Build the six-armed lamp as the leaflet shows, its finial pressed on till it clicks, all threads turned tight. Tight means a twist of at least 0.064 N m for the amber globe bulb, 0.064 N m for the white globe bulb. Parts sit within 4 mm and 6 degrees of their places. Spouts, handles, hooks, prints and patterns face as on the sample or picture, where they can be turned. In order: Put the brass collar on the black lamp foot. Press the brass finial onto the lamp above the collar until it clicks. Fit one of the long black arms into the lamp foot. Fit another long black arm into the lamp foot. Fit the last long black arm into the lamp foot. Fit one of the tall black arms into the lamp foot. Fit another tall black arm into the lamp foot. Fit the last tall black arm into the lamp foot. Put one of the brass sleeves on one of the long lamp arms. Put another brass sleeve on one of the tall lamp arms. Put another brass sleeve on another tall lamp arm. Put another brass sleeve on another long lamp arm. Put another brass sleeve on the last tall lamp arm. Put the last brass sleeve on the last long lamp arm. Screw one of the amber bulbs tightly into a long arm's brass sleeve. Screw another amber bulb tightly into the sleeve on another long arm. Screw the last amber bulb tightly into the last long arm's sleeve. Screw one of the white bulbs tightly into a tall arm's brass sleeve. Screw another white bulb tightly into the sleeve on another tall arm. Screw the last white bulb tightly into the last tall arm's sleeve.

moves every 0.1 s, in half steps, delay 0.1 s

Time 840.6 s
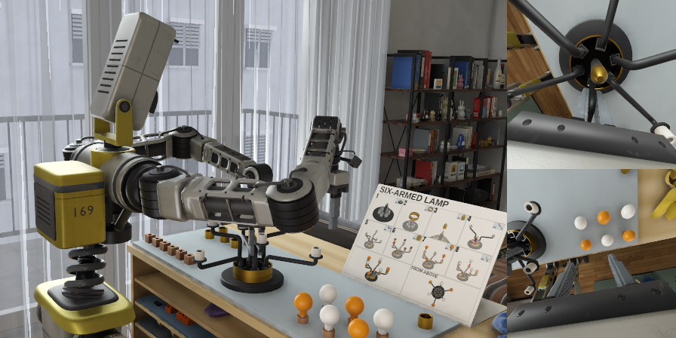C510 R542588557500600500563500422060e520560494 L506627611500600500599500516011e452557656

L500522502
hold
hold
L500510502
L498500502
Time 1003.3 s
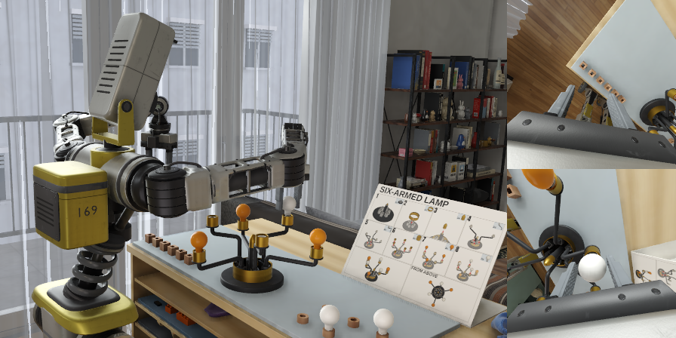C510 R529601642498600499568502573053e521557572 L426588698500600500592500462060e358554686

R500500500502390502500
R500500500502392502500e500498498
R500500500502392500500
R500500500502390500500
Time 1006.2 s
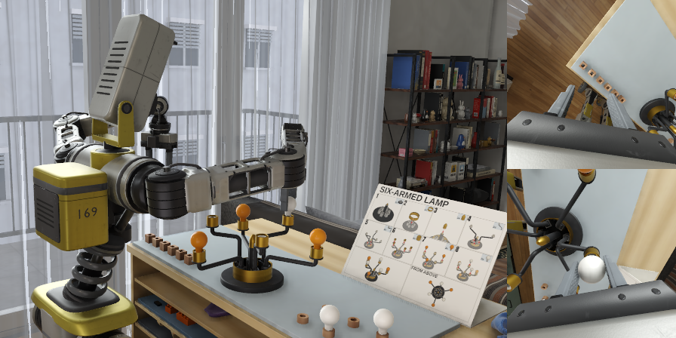C510 R529601642498600499556502583044e521558571 L426588698500600501592500462060e358554686

R500502500496610499500
R500502500498610500500
R498502500498608500500
R498502498498608500500e501494496
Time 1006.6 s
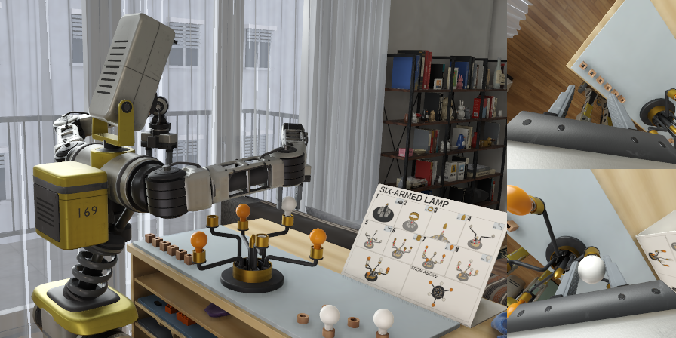C510 R529601642498600499600502503044e521557572 L426588698500600501592501462060e358553686

R498502500498610500500
R498502500498610500500
R498504500498610500500
R500504498498610500500
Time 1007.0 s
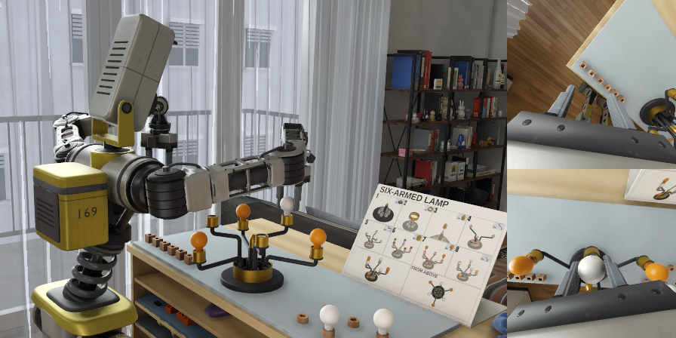C510 R529601642498600499577501436044e521556571 L426588698500600500592500462060e358554686

R500504498498608500500e502496500
R500504500498608500500
R498504500498610500500
R498504498498610500500
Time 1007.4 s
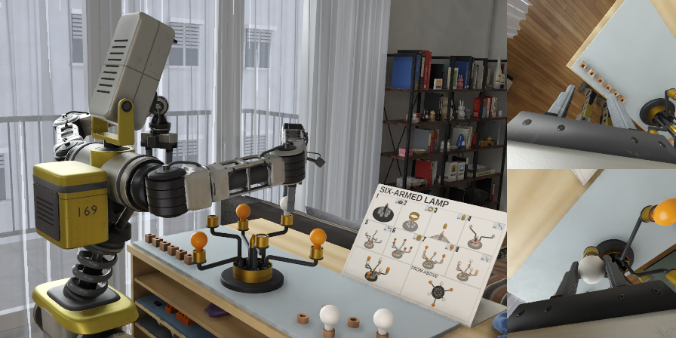C510 R529601642498600499504499400044e521556571 L426588697500600501592501462060e358553686

R500504498498610498500e501494496
R500504498498610498500
R498502500498610500500
R500502500498608500500
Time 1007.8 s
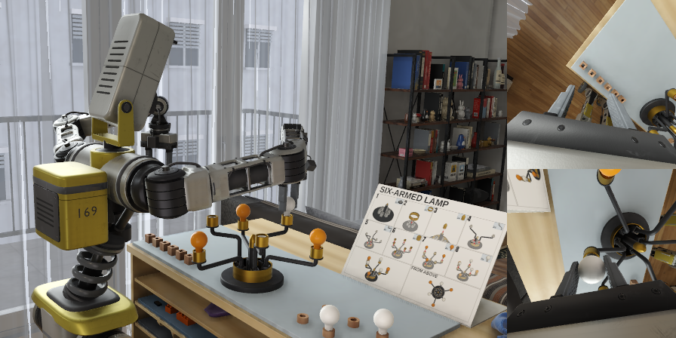C510 R529601641499600499429499430044e522555571 L426588698500600500592500462060e358553686

R500502500498602500500e500496502
R500502500498564500500
R500500500500522500510
hold
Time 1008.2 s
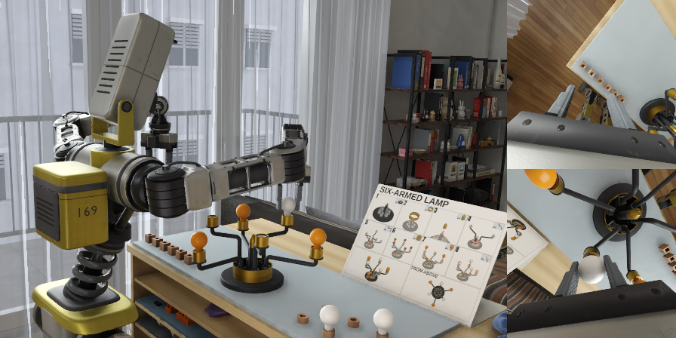C510 R529601642498600499402498482044e521555571 L426588698500600501592501462060e358553686

R500500500
hold
R500500500500492500500
R500500500500454500500
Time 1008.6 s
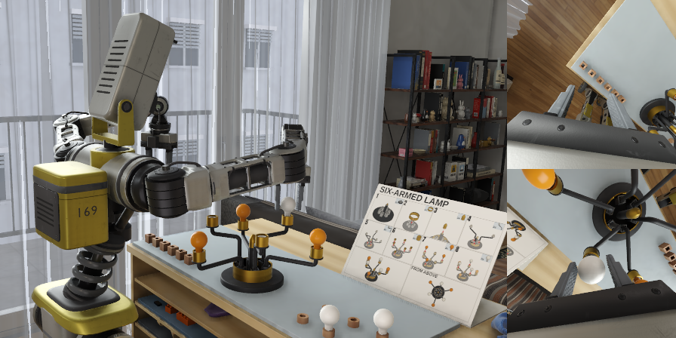C510 R529601641498600499402498480054e522555571 L426588698500600501592501462060e358553686

R500500500502412500500
R500500500502394500500e500500500
R500500500502392502500
R500500502502390502500
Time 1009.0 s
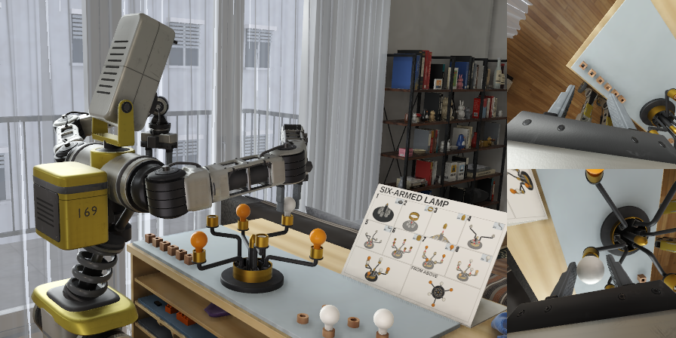C510 R529601641498600499441498419054e521556571 L426588698500600500592500462060e358553686

R500500500502390500500
R500500500502390500500e500496498
R500500500502390502500
R500500500502390502500
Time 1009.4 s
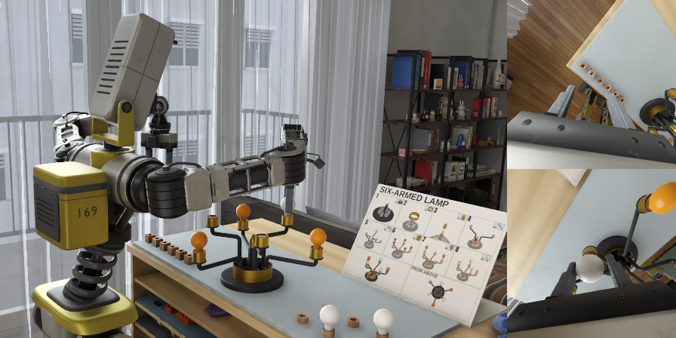C510 R529601642499600499510499401054e522556571 L426588698500600501592500462060e358553686

R500502500502392502500
R500500500502392500500
R500500500502390500500e499496504
R500500500502390502500
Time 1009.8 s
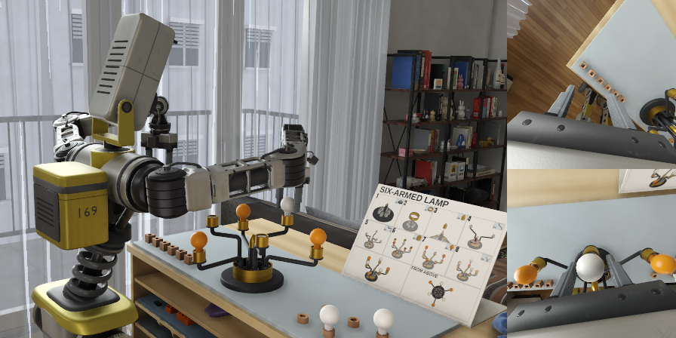C510 R529601642498600499580501440054e522557571 L426588698500600501592501462060e358553686

R500498500502390502500
R500500500502390500500
R500500500502392500500e500500502
R500500500502392500500
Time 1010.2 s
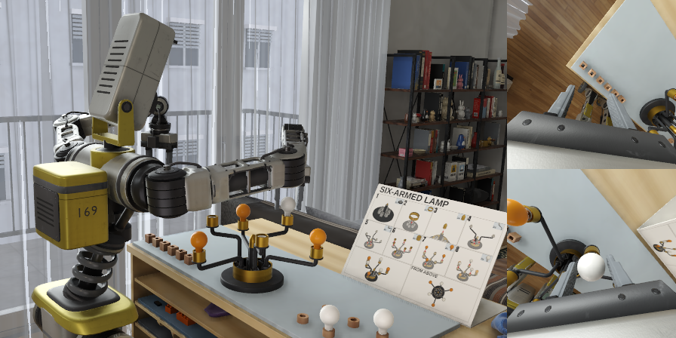C510 R529601642498600499598502520054e522557571 L426588698500600501592501462060e358553686

R500500500502390502500
R500500500502390502500e500500502
R500500500502390500500
R500500500502390500500
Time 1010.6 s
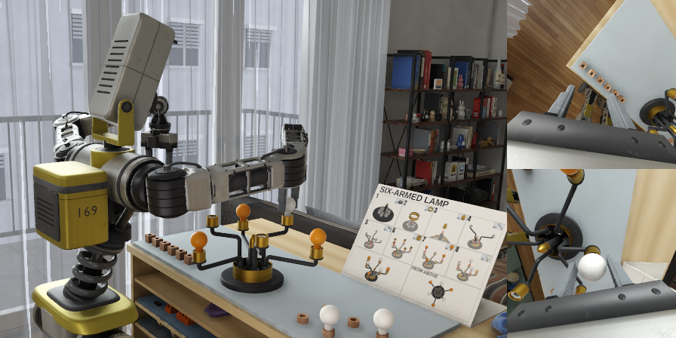C510 R529601642498600499542502591054e521558572 L426588698500600501592501462060e358553686

R500502500502392502500e500500500
R500500500502392502500
R500500500502390500500
R498500500502390500500
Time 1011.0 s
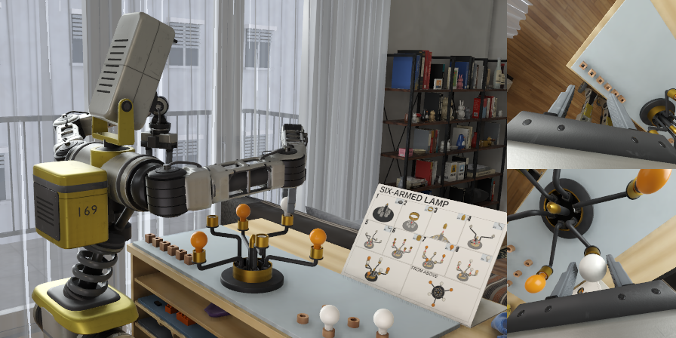C510 R529601642498600499471501596054e521558572 L426588698500600501592501462060e358553686

R500500500502390502500e500498500
R502500498502390502500
R500500500502398502500
R500500500502438500500
